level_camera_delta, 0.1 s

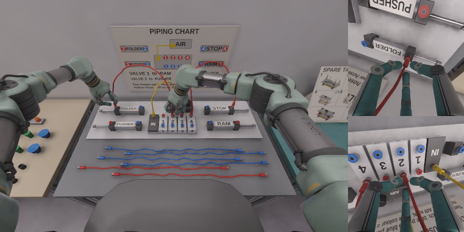R -3 560 506, -22 96 15, -79 -26 56, 20, tips 0 -18 147, 16 9 146, -16 9 146. L -332 561 567, 19 96 18, -68 26 -69, 20, tips 0 18 146, 16 -9 147, -16 -9 146. Base. Head 0 50. Camera 670, 0 77 64, 100 0 0

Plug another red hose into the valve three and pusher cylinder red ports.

R512494493500500500501t500500500i501500500m500500500 L490493489500500500501t500500500i500500500m500500500
